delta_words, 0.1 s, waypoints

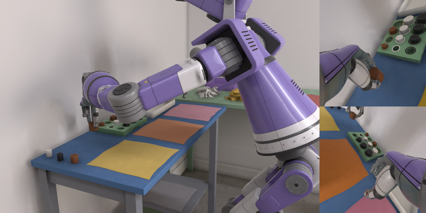R 79 361 1449, 0 100 0, -100 0 -5, 50, tips 15 15 124, 23 79 125, 6 79 125, -10 40 66. L -282 399 1175, 0 100 0, 47 0 -88, 33, tips 16 -22 124, 24 -70 125, 6 -70 125, -10 -42 57. Base. Camera 484, -1 27 96, 100 2 0

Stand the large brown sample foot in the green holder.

R left 1 tipaway 0 open 1t500500500i500500500r500500500 L right 16 up 2 away 60 tipaway 0 close 14t501486497i499507498m501505498r500501500 B500500500
